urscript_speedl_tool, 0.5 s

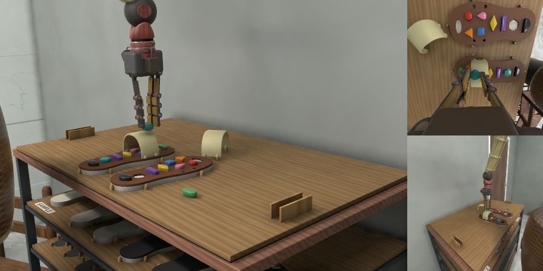R -156 246 1217, 0 100 1, -74 1 -68, 26. Base. Camera 369, -1 24 97, 100 3 0

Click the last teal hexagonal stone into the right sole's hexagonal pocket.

speedl(in_tool([0.169, 0.159, 0.060, 0.00, 0.00, 0.05]), a=5)
rq_move(223)
set_base([0.000, 0.000, 0.000])
